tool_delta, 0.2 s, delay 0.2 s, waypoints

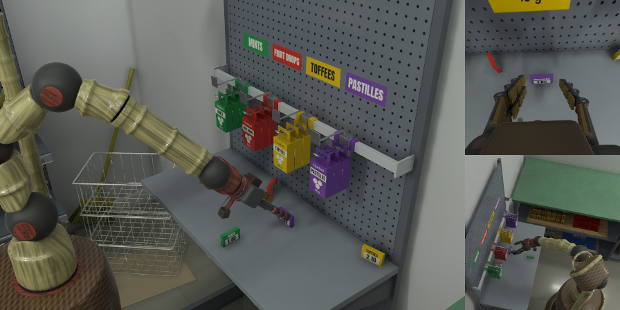R 93 854 1147, 58 71 40, 56 0 -83, 74. Base. Camera 924, -2 51 86, 100 4 0

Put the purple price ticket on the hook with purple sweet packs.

R499497510500500500500 B499500500
